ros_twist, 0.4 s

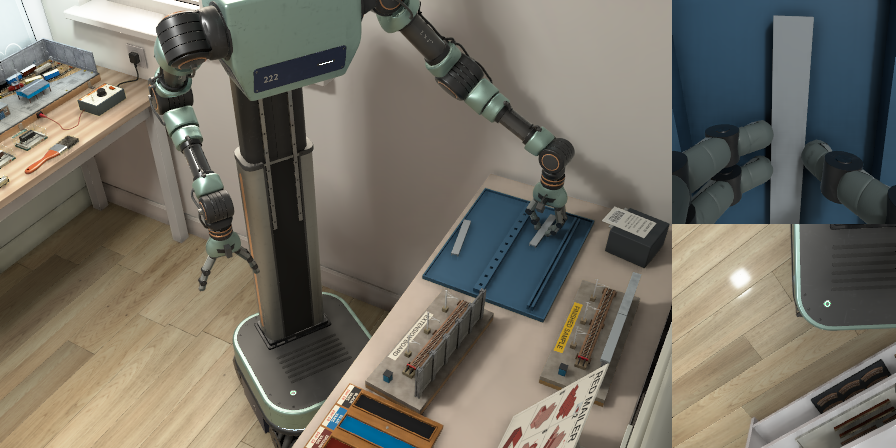R 98 -241 769, 0 0 -100, -1 100 0, 126, tips 0 -75 146, 12 74 147, -12 74 147. L 380 569 802, 1 0 -100, -89 -46 -1, 16, tips 0 19 146, 12 -14 146, -12 -14 147. Base. Camera 1540 -603 2139, -70 33 -64, 46 89 -4

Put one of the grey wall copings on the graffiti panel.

right_twist: {linear: {x: 0.001, y: 0.002, z: 0.000}, angular: {x: 0.00, y: 0.00, z: 0.00}}
right_gripper: {position: 0.126}
right_thumb: {thumb_x: 0.000, thumb_y: 0.000, thumb_z: 0.000}
right_index: {index_x: 0.000, index_y: 0.000, index_z: 0.000}
right_middle: {middle_x: 0.000, middle_y: 0.000, middle_z: 0.000}
left_twist: {linear: {x: 0.024, y: -0.043, z: 0.037}, angular: {x: 0.00, y: 0.00, z: 0.00}}
left_gripper: {position: 0.000}
left_thumb: {thumb_x: 0.000, thumb_y: 0.000, thumb_z: 0.000}
left_index: {index_x: 0.000, index_y: 0.000, index_z: 0.000}
left_middle: {middle_x: 0.000, middle_y: 0.000, middle_z: 0.000}
cmd_vel: {linear: {x: 0.000, y: 0.000}, angular: {z: 0.000}}
